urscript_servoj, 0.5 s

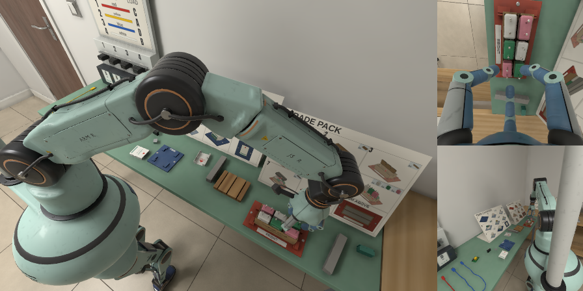R joints 66 54 67 6 61 -43, 263 -568 948, 1 6 -100, 90 -43 -2, 42, tips 0 -30 146, 25 14 147, -25 14 146. Torso joints 322. Base. Camera -69 -494 1537, 59 34 -73, 52 -86 2
servoj([1.1449, 0.9368, 1.1691, 0.1043, 1.0641, -0.7547])
rq_move(180)
set_thumb([0.000, -0.030, 0.146])
set_index([0.025, 0.014, 0.147])
set_middle([-0.025, 0.014, 0.146])
set_torso([0.322])
set_base([0.000, 0.000, 0.0000])

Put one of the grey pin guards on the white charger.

servoj([1.0124, 0.7418, 1.5309, 0.0786, 0.8907, -1.1952])
rq_move(169)
set_thumb([0.000, -0.032, 0.146])
set_index([0.028, 0.016, 0.147])
set_middle([-0.028, 0.016, 0.146])
set_base([0.000, 0.000, 0.0001])
